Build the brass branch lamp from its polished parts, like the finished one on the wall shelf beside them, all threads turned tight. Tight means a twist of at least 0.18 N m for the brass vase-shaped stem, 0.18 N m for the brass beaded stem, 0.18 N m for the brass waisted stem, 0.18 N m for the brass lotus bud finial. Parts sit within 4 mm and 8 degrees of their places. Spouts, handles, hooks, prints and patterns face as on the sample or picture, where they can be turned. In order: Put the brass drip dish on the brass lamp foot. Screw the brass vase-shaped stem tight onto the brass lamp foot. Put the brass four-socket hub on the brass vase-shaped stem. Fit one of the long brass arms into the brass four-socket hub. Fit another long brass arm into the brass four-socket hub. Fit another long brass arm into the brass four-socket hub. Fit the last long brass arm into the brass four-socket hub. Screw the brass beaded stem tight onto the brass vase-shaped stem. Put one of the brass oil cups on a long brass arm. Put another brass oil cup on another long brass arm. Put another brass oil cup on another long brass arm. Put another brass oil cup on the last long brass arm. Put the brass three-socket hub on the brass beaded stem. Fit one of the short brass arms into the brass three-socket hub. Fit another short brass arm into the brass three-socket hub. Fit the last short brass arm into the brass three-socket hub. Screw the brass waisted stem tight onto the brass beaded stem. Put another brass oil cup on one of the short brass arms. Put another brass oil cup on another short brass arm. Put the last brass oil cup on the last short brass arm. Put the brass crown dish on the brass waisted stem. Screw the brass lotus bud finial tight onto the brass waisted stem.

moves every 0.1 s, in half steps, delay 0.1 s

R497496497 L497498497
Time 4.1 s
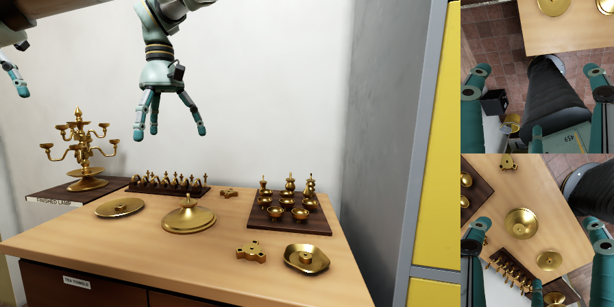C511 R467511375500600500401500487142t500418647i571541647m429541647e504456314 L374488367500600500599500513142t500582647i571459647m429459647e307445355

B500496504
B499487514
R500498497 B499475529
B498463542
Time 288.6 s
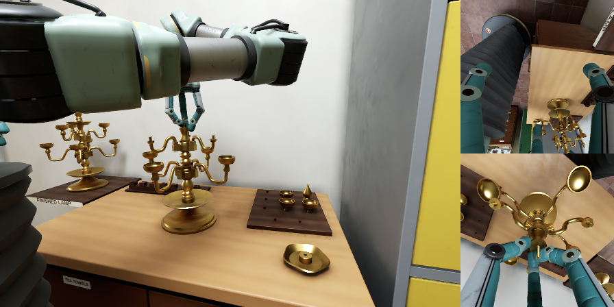C511 R473509397499600501403499525011t500481648i495504636m485501646e527475358 L355514378530595495467516593142t500582647i571459647m429459647e287487341

R499498490t500497500i504502502m498503500
R499498493t500496500i506502502m498503500
R499498496499498499500t500490499i522509508m492509500e499492501
Rt500494498i529513509m491510499
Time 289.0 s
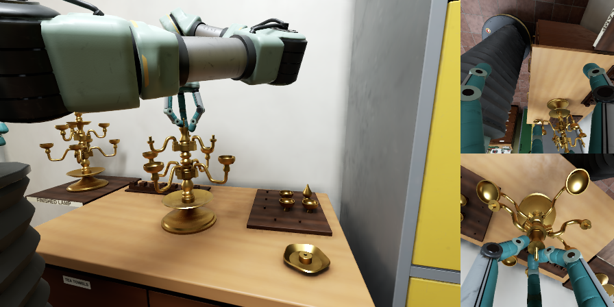C511 R473509396499600501403499524017t500477648i496506636m481503647e527475358 L355514378530595495467515593142t500582647i571459647m429459647e287487341

R499500496500496500500i534514511m495509500
R499504493i534513509m499505500
Rt500501500i534512509
Ri534511508m501500500
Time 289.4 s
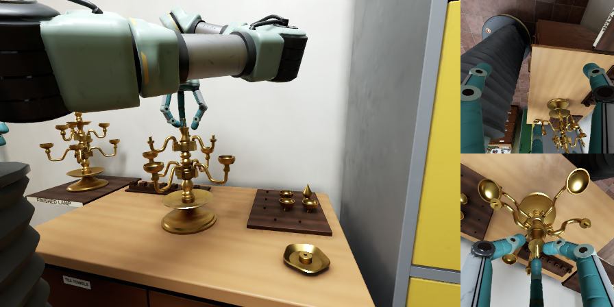C511 R473508397499600501403499523034t500471646i513512640m474514646e527474357 L355513378530595495467515593142t500582647i571459647m429459647e287487341

R499502496i502499502m501500500
Ri487494499
Ri484493498
Ri490496498
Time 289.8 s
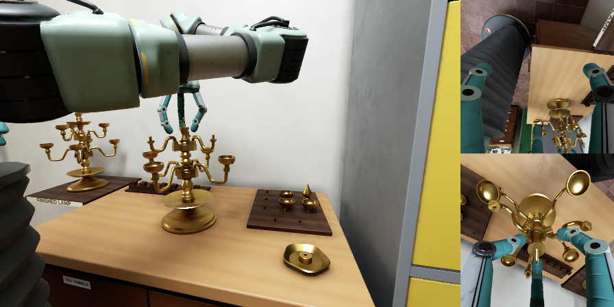C511 R473510396499600500403499522048t500472647i535518648m475514646e527475357 L355514378530595495467516593142t500582647i571459647m429459647e287487341

Ri495498499
hold
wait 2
R500500497
hold
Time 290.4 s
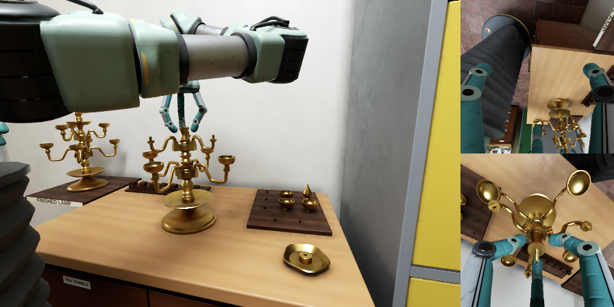C511 R473510396499600500403499522040t500472647i524514646m475514646e527475357 L355514378530595495467515593142t500582647i571459647m429459647e287487341

hold
hold
hold
R497494497
R497492497500498500500
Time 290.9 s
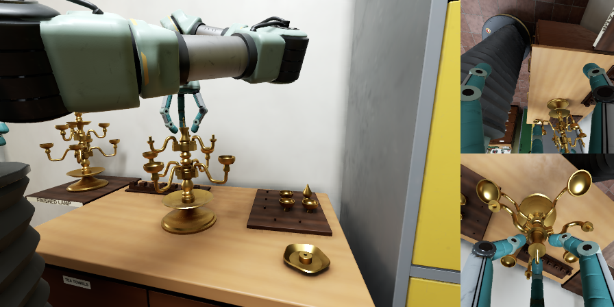C511 R473510396499600500403499522040t500472647i524514646m475514646e527475357 L355514378530595495467515593142t500582647i571459647m429459647e287487341

R497484497
R497474497500500500500
R499450496
R499430496
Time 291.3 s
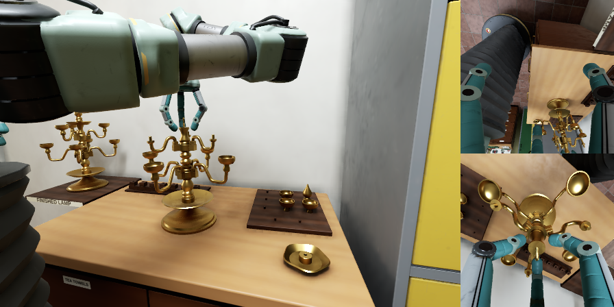C511 R473508396499600500402499522040t500472647i524514646m475514646e527474357 L355514378530595495467515593142t500582647i571459647m429459647e287487341

R499428496
R497440497
R497460497
hold
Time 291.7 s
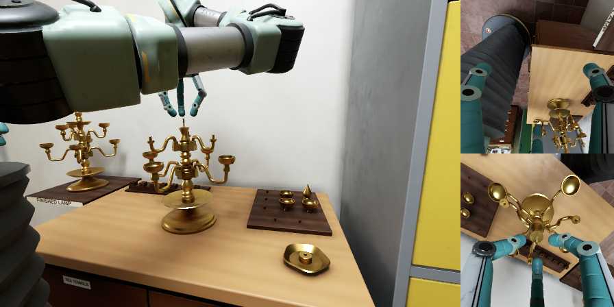C511 R473499396499600500402499522040t500472647i524514646m475514646e526470358 L355514378530595495467515593142t500582647i571459647m429459647e287487341

hold
hold
hold
B500500499
B500500490
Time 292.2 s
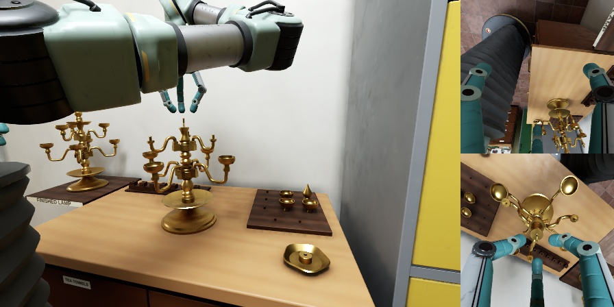C511 R473497396499600500403499522040t500472647i524514646m475514646e525468358 L355514378530595495467515593142t500582647i571459647m429459647e287487341

B500500473
B500499454
B500499441
B500498435
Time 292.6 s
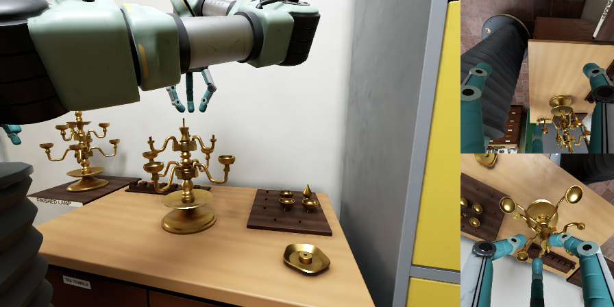C511 R482497390500600500405500531040t500472647i524514646m475514646e530468350 L363514382530595492475516596142t500582647i571459647m429459647e291487349

B500499436
B500499445
B500499461
B500499481
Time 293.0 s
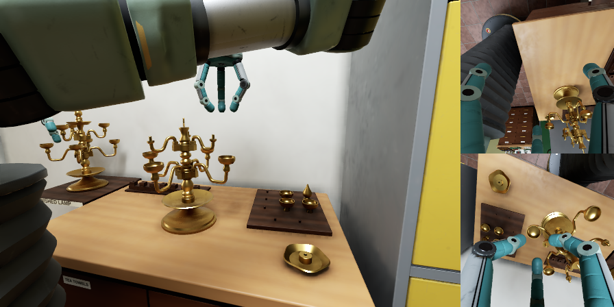C511 R501497375499600500411499546040t500472647i524514646m475514646e541468328 L382513387528595487492515598142t500582647i571459647m429459647e305487367

hold
hold
hold
hold
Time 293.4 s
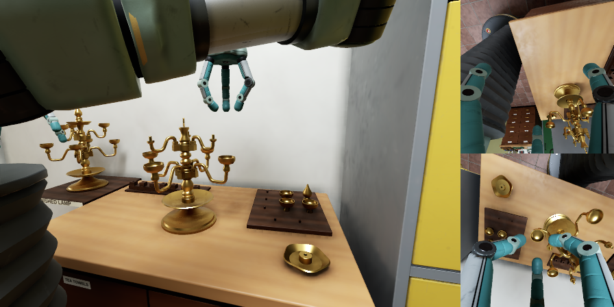C511 R502497373499600500412499547040t500472647i524514646m475514646e542468323 L384514387528595487493516599142t500582647i571459647m429459647e308487370

hold
hold
hold
hold
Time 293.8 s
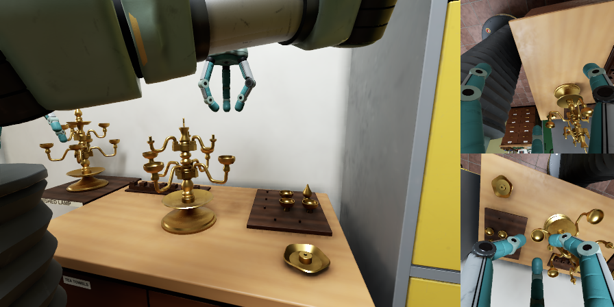C511 R503497373499600500412499548040t500472647i524514646m475514646e542468323 L384514387528595487493515599142t500582647i571459647m429459647e308487371

hold
R501502501t500492500i506504500m494504500
R510512507500502500500
R527532524500506500500t500494500
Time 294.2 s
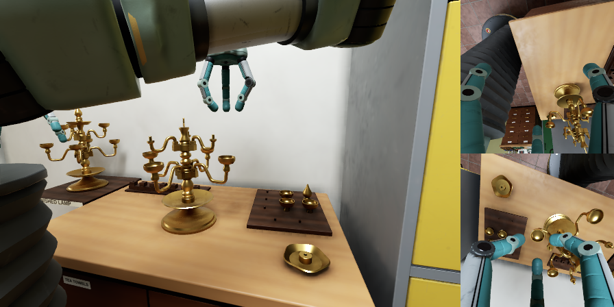C511 R503497374499600500412499547047t500468647i527516646m473516646e542468323 L384514387528595487493515599142t500582647i571459647m429459647e308487371

R545556543500508500500
R564580563500512500500
R579602580500514500500
R590614589501516499500
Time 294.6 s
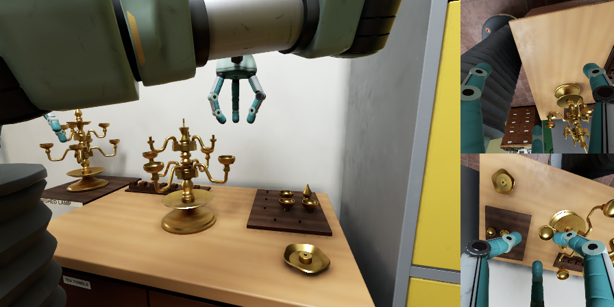C511 R509506380499600500414499551055t500464647i530518646m470518646e543472323 L384514387528595487493515599142t500582647i571459647m429459647e308487371

R595622594501516499500
R597624596501516499500
R598624597501516499500
R598624597501518499500
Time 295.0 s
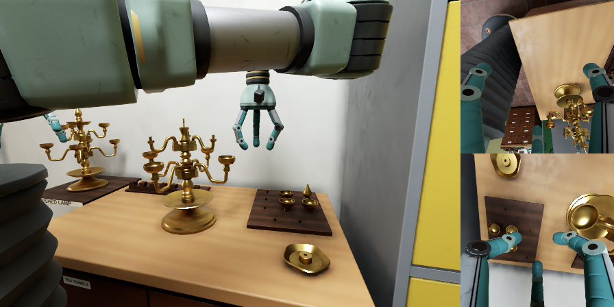C511 R524524395499600499419499558055t500464647i530518646m469518646e543478327 L384514387528595487493515599142t500582647i571459647m429459647e308487371

R598624597502518496500
R595624594502518496500
R590618589502516496500
R576606574503514497500
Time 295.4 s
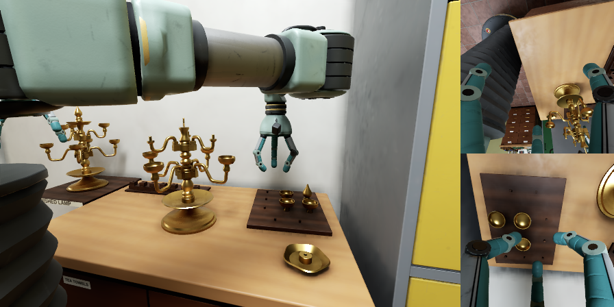C511 R538543409499600499424500565055t500464647i530518646m469518646e538485337 L384514387528595487493515599142t500582647i571459647m429459647e308487370

R560586559
R538560538501506499500
R520534522501504499500
R507516507
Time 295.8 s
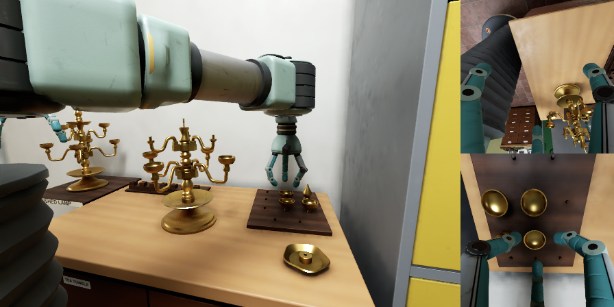C511 R548556419500600499428500569055t500464647i530518646m469518646e530491349 L384514387528595487493515599142t500582647i571459647m429459647e308487370

hold
hold
R497496497
hold
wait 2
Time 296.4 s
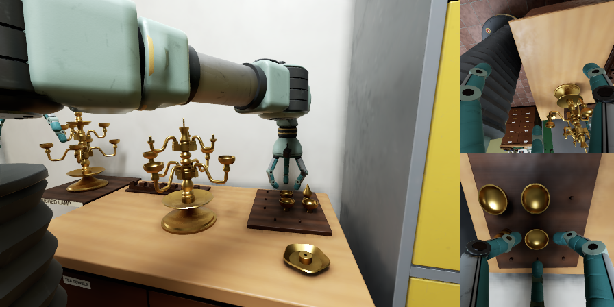C511 R549558420500600500428500570055t500464647i530518646m469518646e528493352 L384514387528595487493515599142t500582647i571459647m429459647e308487370

hold
R496494496
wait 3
R497502497
R499510496
R497524494
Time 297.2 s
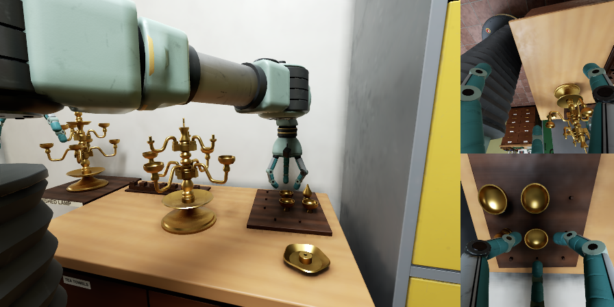C511 R549558420500600500428500570055t500464647i530518646m469518646e528493352 L384514387528595487493515599142t500582647i571459647m429459647e308487370

R499534493
R497538494
R499532496503500500500t500505500i497498500m503498500
R496520496i496497500m504498500
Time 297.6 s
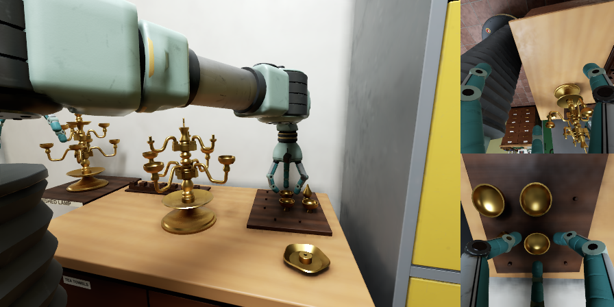C511 R549562419500600500428500570055t500464647i530518646m469518646e527495352 L384514387528595487493515599142t500582647i571459647m429459647e308487370

Rt500506500m504498500
Rt500505500i496498500m504498500
Rt500504500i496498500m504497500
Rt500501499i499499500m501499500
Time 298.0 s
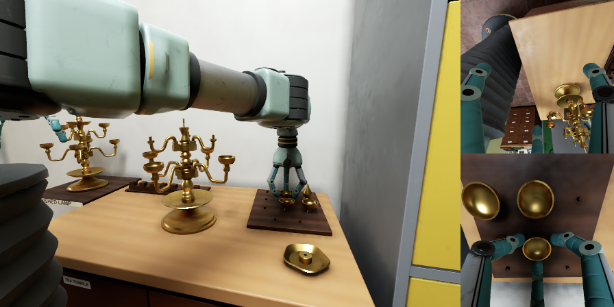C511 R549565419500600501428499570044t500471647i526515646m474516646e528497351 L384514387528595487493515599142t500582647i571459647m429459647e308487370

R497498497t500505498i495497498m505497498
Rt500511496i488493495m512493495
R497496497t500515494i482490492m518490492
R497492497t500515494i482490492m517490492
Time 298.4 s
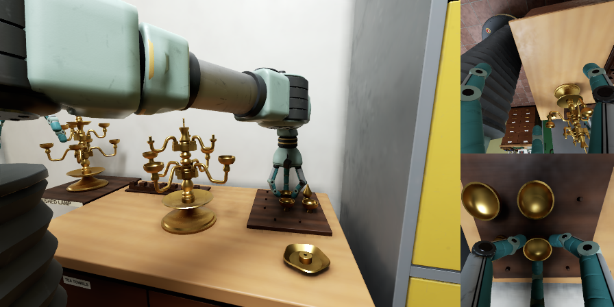C511 R549566419500600501428499570039t500473646i524514646m476514646e527497351 L384514387528595487493515599142t500582647i571459647m429459647e308487370

R496488496i484490493
R493472493t500513495m515491493
R488454490i485490493
R472426482
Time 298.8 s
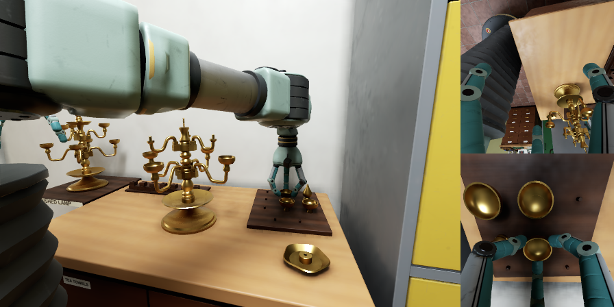C511 R549564419500600501428500570037t500474646i523514646m477514645e528496351 L384514387528595487493516599142t500582647i571459647m429459647e308487370

R452404471500498500500
R430386456
R410378444
R399374435500498503500
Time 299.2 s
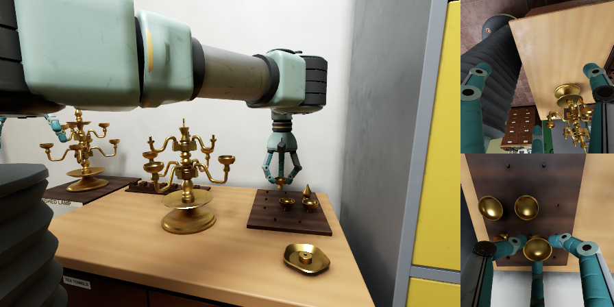C511 R542551416500600501428499569037t500474646i523514646m477514645e533490345 L384514387528595487493516599142t500582647i571459647m429459647e308487370

R392374431
R390374430t500512496i486491494m514492494
R387374430
R387374430500498503500
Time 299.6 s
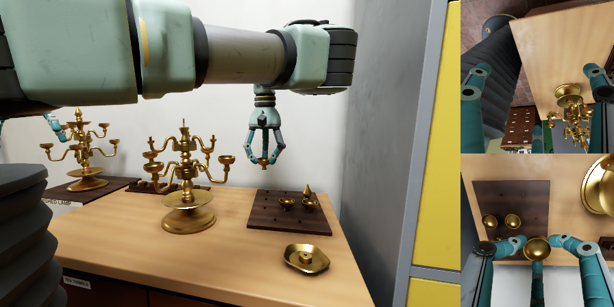C511 R527533406499600501427499569037t500474646i523514646m477514645e538483336 L384514387528595487493516599142t500582647i571459647m429459647e308487370

R387374430
R388374429i487491494m513492494e495444494
R387376430500498503500t500511496m512492495
R392386433i487492495
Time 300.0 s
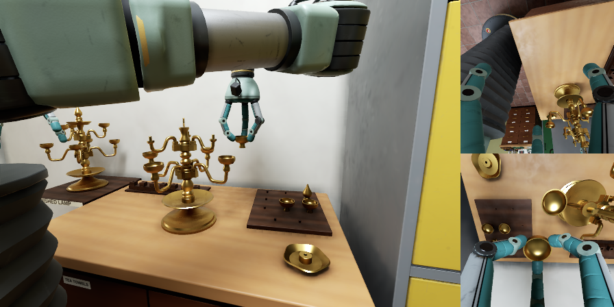C511 R510514396499600502427498568037t500474646i523514646m477514645e539476333 L384514387528595487493516599142t500582647i571459647m429459647e308487371

R403404440i488492495m512493495
R423436452
R446466465t500510496
R467490479
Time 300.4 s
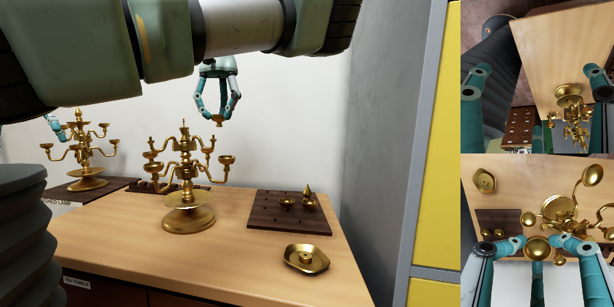C511 R496501388498600502426497568038t500474646i523514646m477514645e537468334 L384514387528595487493516599142t500582647i571459647m429459647e308487371

R483500488
R492502494
hold
hold
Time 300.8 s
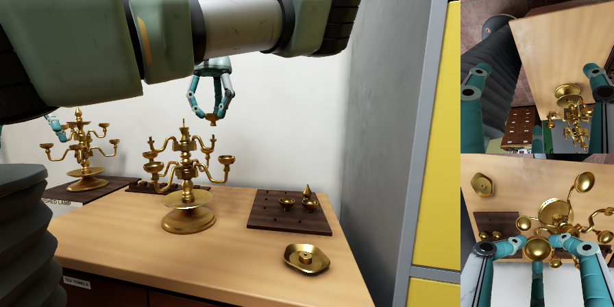C511 R494501386498600502426497568038t500474646i524514646m477514645e537468335 L384514387528595487493516599142t500582647i571459647m429459647e308487371

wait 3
R497498497
R499498499
hold
hold
R497502497501500501500
R497506497
R497514494
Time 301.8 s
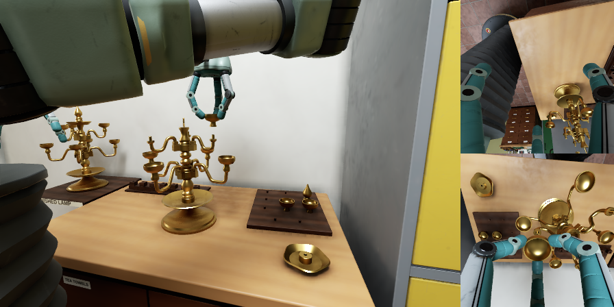C511 R494501386497600502426497568038t500474646i524514646m477514645e537469335 L384514387528595487493515599142t500582647i571459647m429459647e308487371

R499518496503500500500
R499520496
R497520497
R497520497
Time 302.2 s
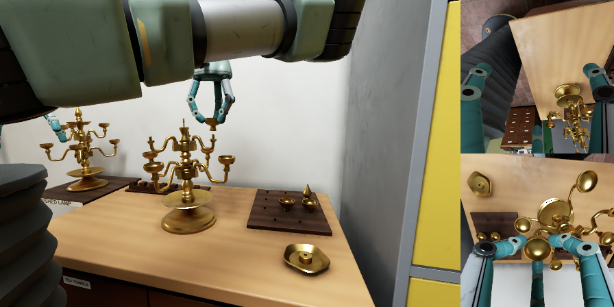C511 R494504386497600503426496568038t500474646i524514646m477514645e538471334 L384514387528595487493515599142t500582647i571459647m429459647e308487371

R497520497
R497518497
R497514497
R497510497
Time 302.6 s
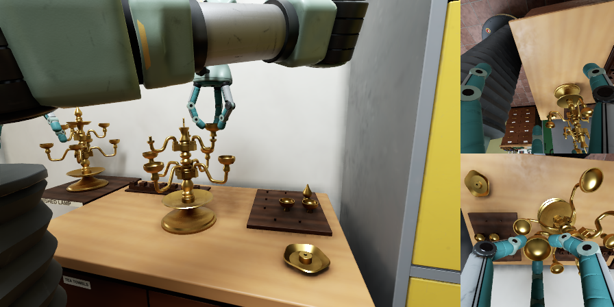C511 R494508386497600503426496568038t500474646i524514646m477514645e539473334 L384514387528595487493515599142t500582647i571459647m429459647e308487371

hold
hold
hold
Rt500508497i490494496m509494497
R497498497500498500500t500503499i497498499m503498499
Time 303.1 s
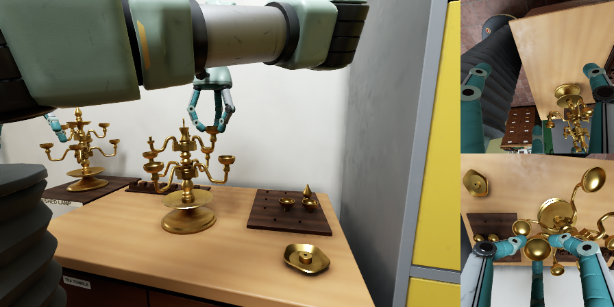C511 R494509386497600503426496568038t500474646i524514646m477514645e539474334 L384514387528595487493515599142t500582647i571459647m429459647e308487371

Rt500499500i501500500m499500500
Rt500498500i502501500m498501500
R497496497500500500500t500497500i503501500m498502500
R499490499t500500499i500500499m501500500
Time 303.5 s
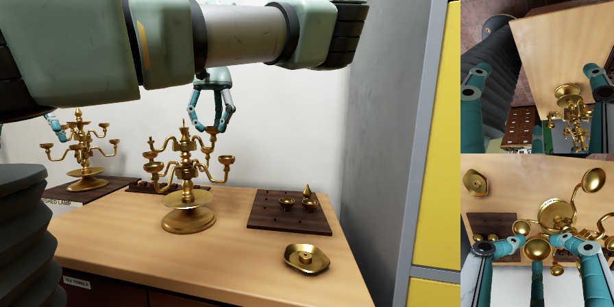C511 R494509386497600503426496567042t500472646i525515646m475515646e539474334 L384514387528595487493515599142t500582647i571459647m429459647e308487371

R507478502500502500500t500495500i504502500m496502500
R521468505t500494500
R549462515499504499500i504503501
R578464523m497501501
